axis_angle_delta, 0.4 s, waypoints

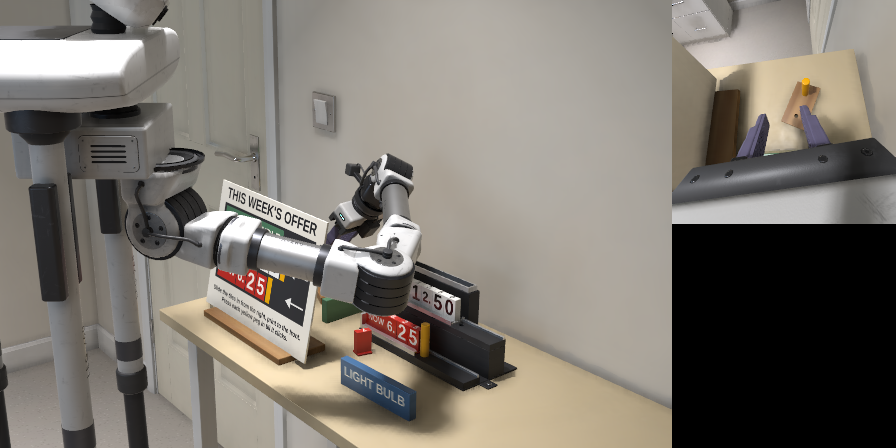R 502 376 140, -49 44 -75, 68 73 -1, 44. Base. Camera 559 -1395 753, -3 95 -31, 100 3 0

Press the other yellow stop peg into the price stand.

position: 0.0 6.5 -3.0; rotation: 0.68 0.73 0.07 9.9
base: 0.0 0.0 0.0
